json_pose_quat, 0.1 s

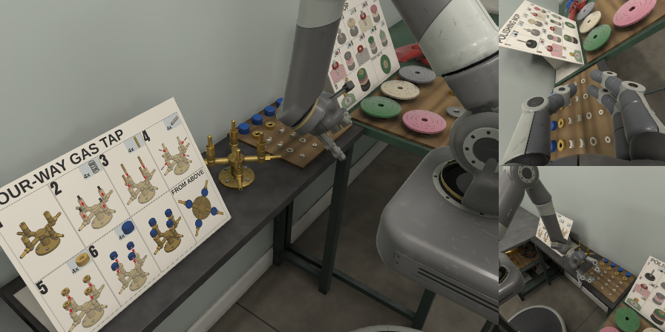R 479 -262 124, 21 -85 -48, -76 16 -63, 18, tips 0 -21 177, 30 22 181, 0 20 180, -30 124 157. Base. Camera 8 666 727, 49 -62 -61, -79 -62 0
{"arm": {"position": [0.479, -0.262, 0.124], "rotation": [0.133, 0.420, -0.750, 0.492], "gripper": 0.018, "thumb": [0.000, -0.021, 0.177], "index": [0.030, 0.022, 0.181], "middle": [0.000, 0.020, 0.180], "ring": [-0.030, 0.124, 0.157]}, "base": [0.000, 0.000, 0.000]}

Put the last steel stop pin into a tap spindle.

{"arm": {"gripper": 0.128, "thumb": [0.000, -0.083, 0.180], "index": [0.030, 0.106, 0.170], "middle": [0.000, 0.081, 0.181], "ring": [-0.030, 0.124, 0.158]}}
